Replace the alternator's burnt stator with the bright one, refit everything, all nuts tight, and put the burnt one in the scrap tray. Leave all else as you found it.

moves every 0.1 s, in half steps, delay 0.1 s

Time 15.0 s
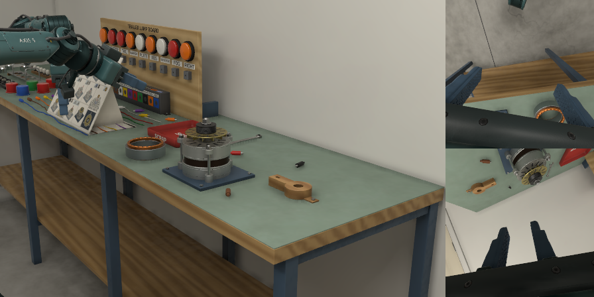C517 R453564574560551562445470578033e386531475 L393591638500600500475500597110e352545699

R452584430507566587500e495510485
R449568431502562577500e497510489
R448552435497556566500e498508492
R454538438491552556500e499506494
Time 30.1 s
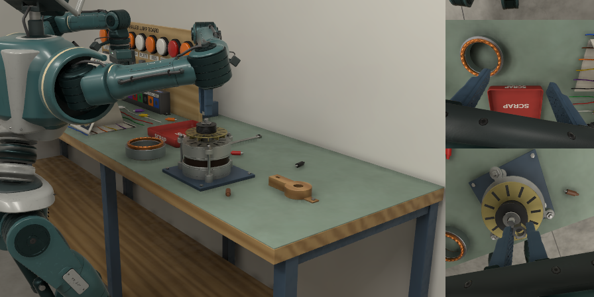C517 R490595643501600500544499410021e494550569 L418592715500600500458500591086e354544752

R501498396500570500500 L585512437500576500500e605490476
R500500394500570500500 L584512440500574500500e603496468
R501506396499568503500 L584512440500574500500
R501516408499568503500 L584512440500576500500
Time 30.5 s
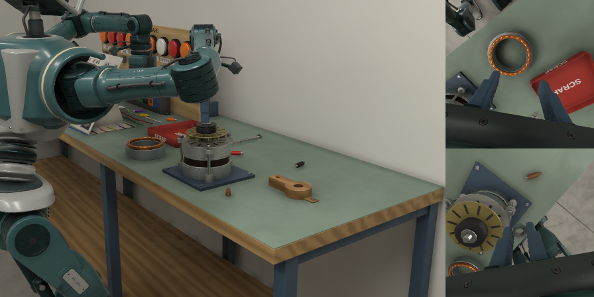C517 R490595619501600500486500401021e487553548 L439595701499600500522500598056e378542747

R501530421500570500500 L584512440500576500500
R501548439500570500500 L585512442500576500500
R501564457500568500500 L585512442499574498500e579512440
R502580472498568501500 L584512440499576498500e574510434
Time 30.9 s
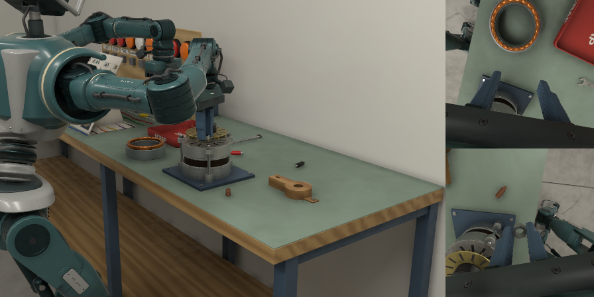C517 R490603603501600500438500422021e476560532 L458598688499600500572501570056e399545736

R500592487500570500500 L585512442502576499500
R500602496502570499500 L585512442502576499500
R502606499502568499500 L585510442500574500500
R500598500500556500500 L579510444499566498500
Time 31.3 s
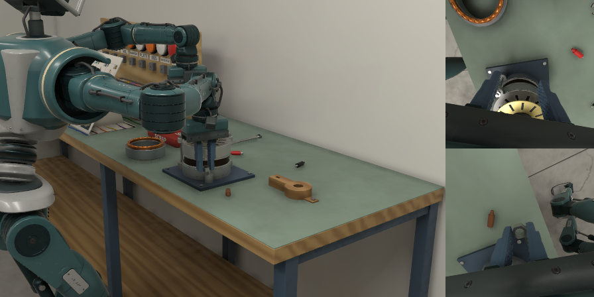C517 R490624600501600500407500463021e472564528 L477600675499600500598501519056e415549720

R501584502500542500500 L573510450499554498500
R501558502500524500500 L555508463500532500500
R500536500 L537504477
R500516500 L518502491501500497500
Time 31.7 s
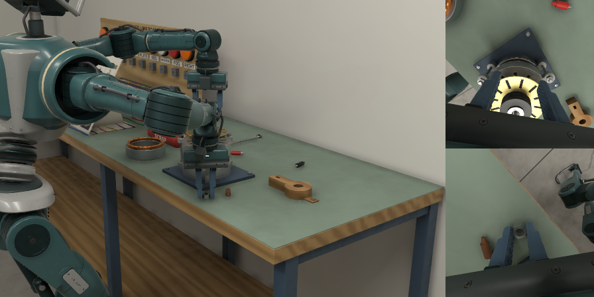C517 R490640600500600499401500489021e475566530 L491602665499600500599501486056e425553701

hold
hold
L503500501500500500500
hold
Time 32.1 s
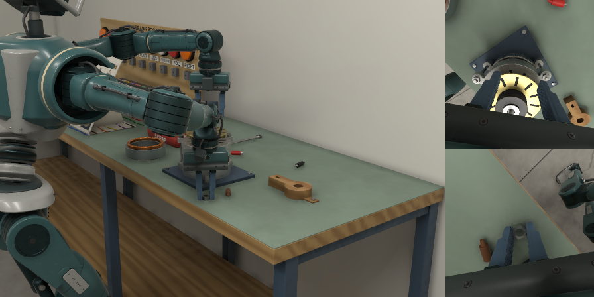C517 R490641600501600499401501489021e475567530 L492603664500600500599500486056e426553698

hold
R500506500502500499513
hold
R498504501
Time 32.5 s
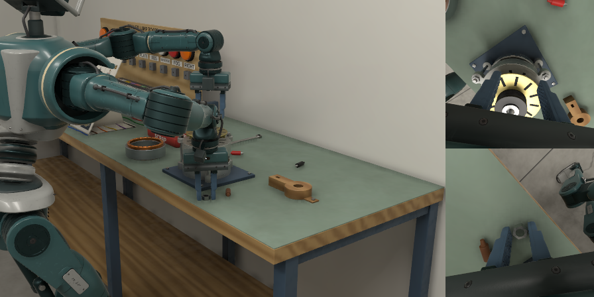C517 R491641600502600500401501489030e475567530 L492602664500600500599500486056e426553698

hold
R493500499
R493482499
R497456499500500500523
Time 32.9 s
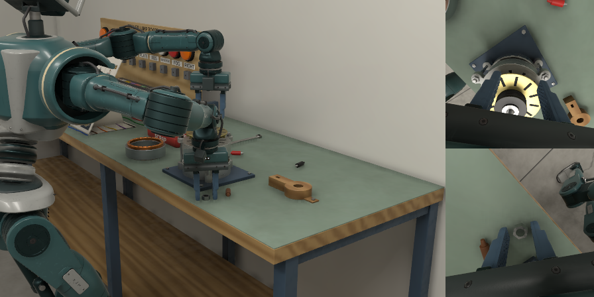C517 R490641600501600500401501489034e475567530 L492603664500600500599500486056e426553698

R501424502500504500500
R499406503500508500500
R499402507498510501500
R496406515498512501500
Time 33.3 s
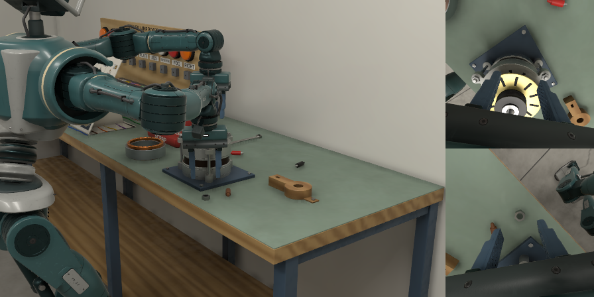C517 R490624601501600500400501493056e473565528 L492602664500600500599500486056e426553698

R496422531500514500500e527476527 Le500502500
R494442546501514502500 L501502502e498494501
R492466564501514502500 L500516504
R490488579500514500500 L499530507
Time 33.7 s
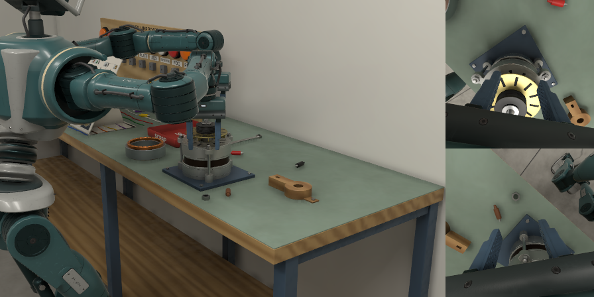C517 R489609607501600500400501502056e478561533 L492603664500600500599500486056e426553698

R490504588498512501500 L500538509
R493512589500512500500 L500538509499500498500
R498516571 L498528496
R502518548 L498514487
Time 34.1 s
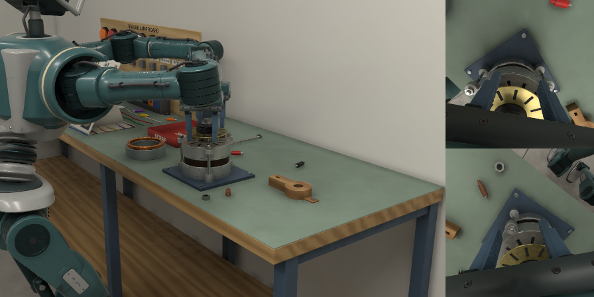C517 R488609625501600499401501512056e489556551 L492610666500600500599500486056e426556700

R503512532e512492532 L496504479
R504504525 L496500479
R503500523504500500500
L496502475
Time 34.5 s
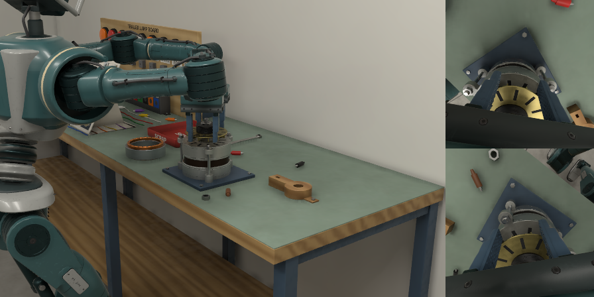C517 R488612631501600497401501513057e492555559 L492612665501600502599499487056e426557700

hold
hold
R504486521 L496490475
R504472521 L496476475
R502452521508500498500 L495456476
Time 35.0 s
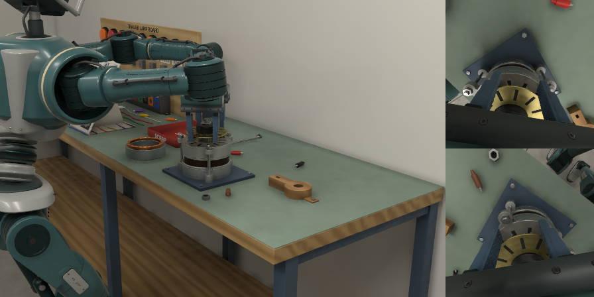C517 R488611632500600496401501513057e492555559 L492611665500600503599500487056e426557699

R502438521 L495444476
R502434521 L495442476e498466487
R499438521 L491444478
R488456529 L480460483
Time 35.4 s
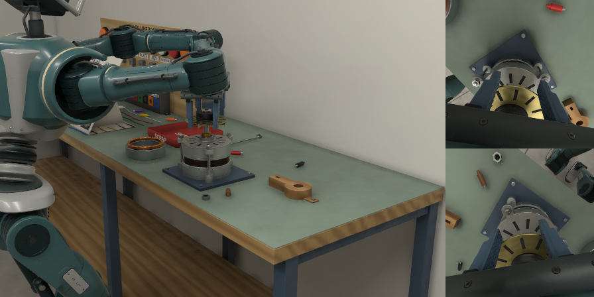C517 R488601632500600496401501513057e492552560 L492601666501600503599500487056e426551699

R475474539 L469478496
R458486555 L454490512
R446490565e509476558 L440494523
R436492573e508474570 L432496530
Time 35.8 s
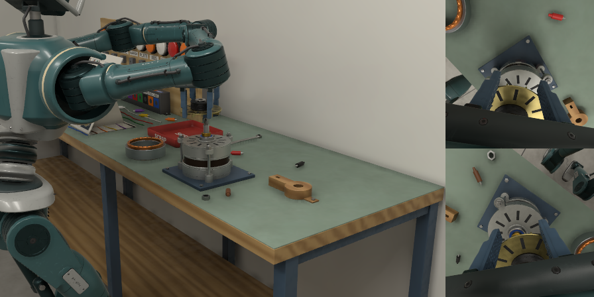C517 R483596637500600496401501513057e493548566 L486596670501600503599499486056e422548707

R434492574e506476578 L431496532
R434494574e501478582 L432496534
R434494574 L433496536
R432492574 L431494537e444498562
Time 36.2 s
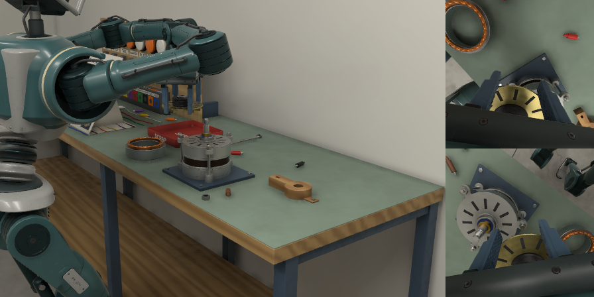C517 R469596649500600496401501513057e495543582 L472596682501600502599499486056e412548724

R432492574 L432494539e439494557
R432492574 L432496539
R432494574507500501500 L433498540
R432494574 L433496540
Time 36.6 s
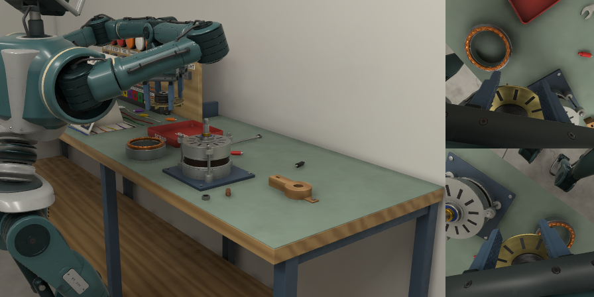C517 R454596662501600496401501514057e492540600 L457596695501600502599500486056e398548738

R432492574e464484583 L433496540
R432492574e459484579 L434496542496498500500
R432492574e456488576 L434496542
R433492572e452492574 L434496542
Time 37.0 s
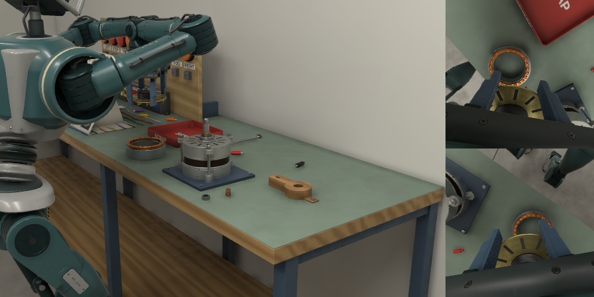C517 R440596675501600496401501514057e485538618 L443596707501600502599500485056e382550748

R433492572e448494571 L435496544
R431494573e443496569 L435498544
R433494572 L435498544
R438498567 L440502541
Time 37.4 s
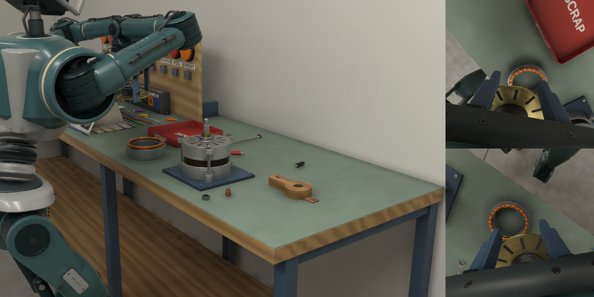C517 R425596688501600496401501514057e474537634 L428596719501600501599500485056e363552753

R444504562 L446510536
R453516553 L456520529
R461526547 L466530522
R471540539 L473544514
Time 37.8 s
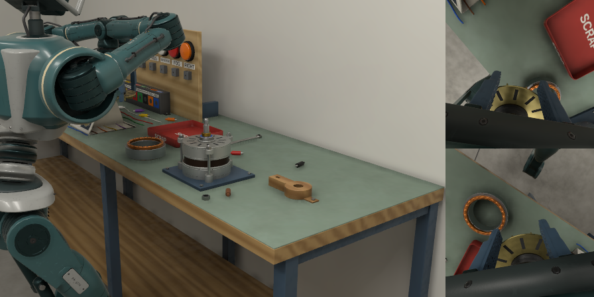C517 R413599698501600497401501514057e462539645 L416598730501600501599499485056e347556754

R480550530e480524522 L483554506
R488562522e488524515 L492568497e484516499
R495570516 L498576492
R498578514 L501582488
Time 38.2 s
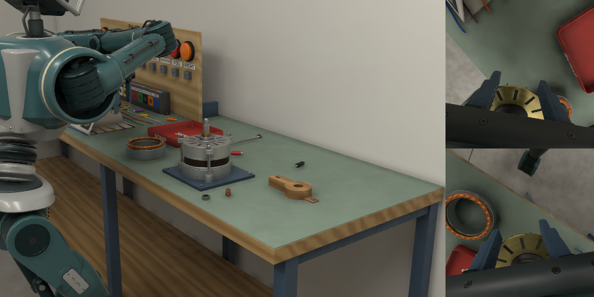C517 R409611703501600497401501515057e458545650 L411610734500600501599500485056e340561754

R499580512 L503586487
R499580512 L503584487
R499574512e490534512 L504578487
R499558512e491528509 L504562487
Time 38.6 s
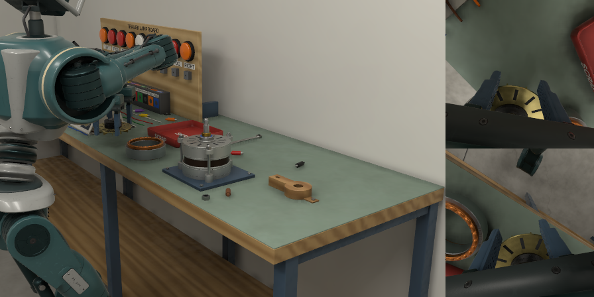C517 R408629703501600497401501515057e457555652 L411629734500600501599500485056e340566754

R499542512e499530503 L503548487
R497528513e501534502 L503532487
R499518512e503530501 L504522487
R499506512 L504510487
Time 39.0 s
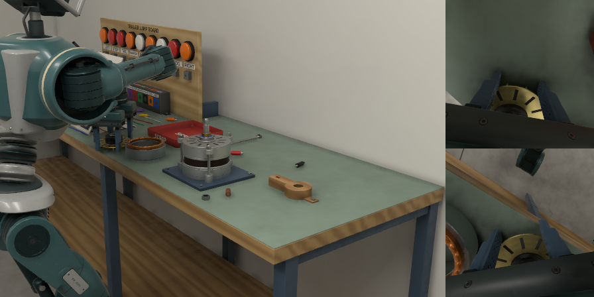C517 R408641703501600497401501515057e457562653 L411641734500600501599500485056e341570754

hold
hold
R499498503 L503498496
R499486494 L502490508
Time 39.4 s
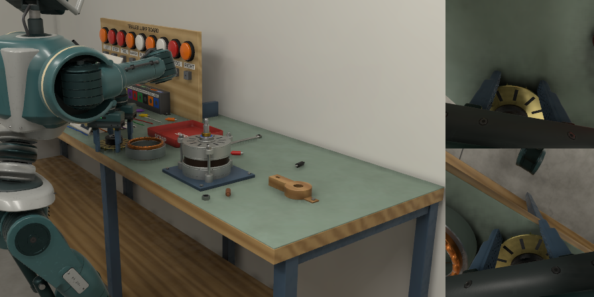C517 R408641703501600498401502515057e457563653 L411642734500600502599501485056e342570754

R500458491 L501462511
R502434495500500500466 L498432505
R504416498500510500500 L498410501
R504408496500518500500e509446487 L498396501
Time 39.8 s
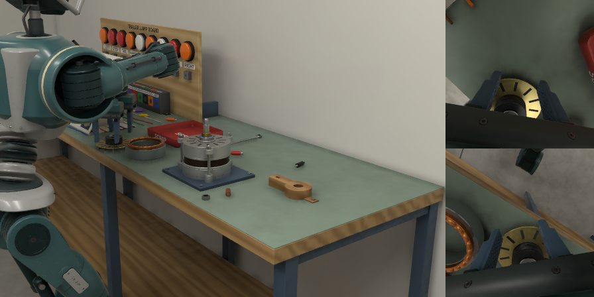C517 R408631702501600499401501515051e459559652 L411631735501600500599499486056e340568754

R513414491500520500500e505464493 L498390501e497464499
R522428482500520500500e523458475 L497396499
R537444472500522500500 L500416500
R551458463500522500500 L500442500
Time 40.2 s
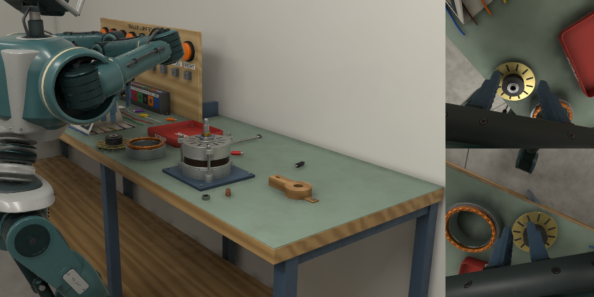C517 R412613699501600500405501531022e463549648 L411608735501600500599499486056e338561754

R562476455500522500500 L500470500
R574488447500522500500
R582496441498522501500e561488429
R583498438497522499500
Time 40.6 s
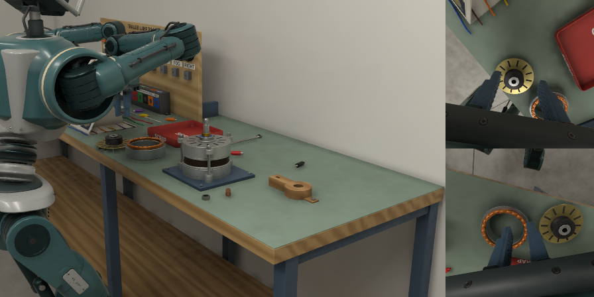C517 R424608690501600500410500544022e475544636 L411603735501600499599499486056e339558754

R583500438499522498500
R582502441500520500500
R582500441500520500500
R583500438500522500500
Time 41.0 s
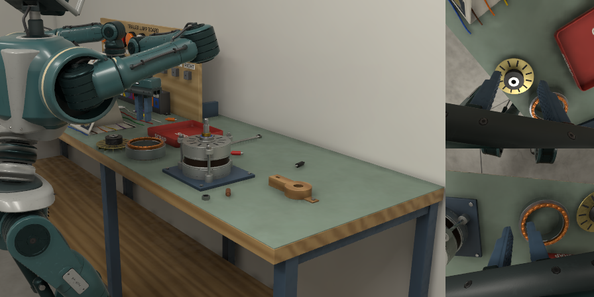C517 R444608675500600500420500560022e487543618 L411603735501600499599499486056e339558754

R584500440499522498500e529502407
R582500441497522499500e520500411
R577500443498522501500e515504414
R569504450500520500500
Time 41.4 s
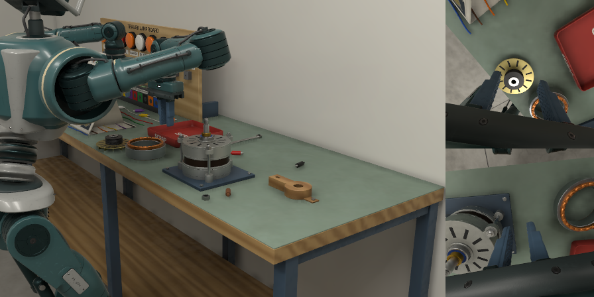C517 R463608662500600500431501573022e494544597 L411603735501600499599499486056e339558754

R549516464499518498500
R526530480499514498500
R511532495500508500500
R504526498
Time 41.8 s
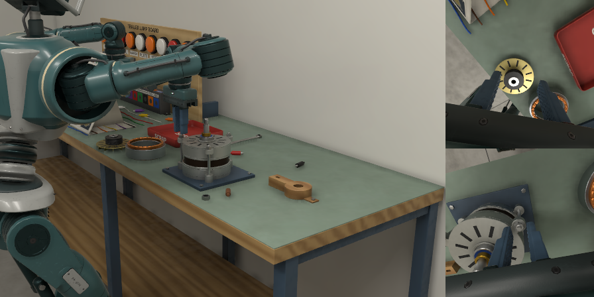C517 R471612655501600500440501580022e496547585 L411603735501600499599499486056e339558754

R502514499
hold
hold
R498500501500500500478
hold
